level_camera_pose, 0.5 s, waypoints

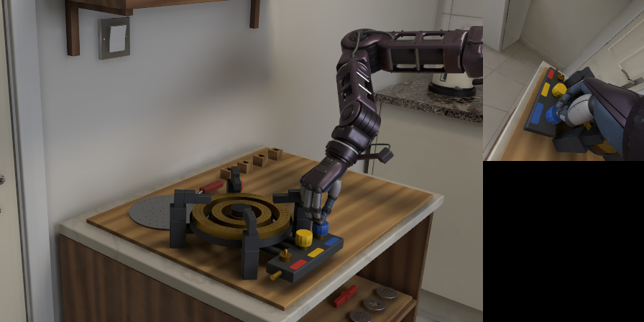R 178 518 1121, 0 100 -3, -79 -2 -61, 0, tips 13 37 102, 19 46 104, 5 45 103, -8 34 54, -18 33 49. Base. Camera 613, 2 34 94, 100 -5 0
R544629530500600497421498439000t500500500i500500500m500500500r500500500l500500500 B500500500

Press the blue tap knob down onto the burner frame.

R544625532502600498421500439015t499484503i501513502m500513502r500500499l501500500
